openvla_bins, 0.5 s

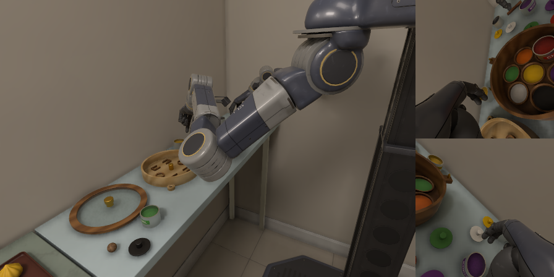R 171 -113 1172, 5 92 39, -92 -11 37, 73, tips 15 2 125, 24 91 126, 6 90 126, -10 40 66, -22 39 60. L -69 -19 905, -22 91 35, 12 38 -92, 73, tips 15 -3 124, 24 -91 126, 6 -91 125, -10 -40 66, -21 -39 60. Base. Camera 448, -5 -92 -39

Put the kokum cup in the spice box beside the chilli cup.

132 130 141 127 124 128 194 128 128 128 128 128 128 128 128 128 128 128 128 128 128 128 128 128 128 128 128 128 192 128 128 128 128 128 128 128 128 128 128 128 128 128 128 128 128 128 128
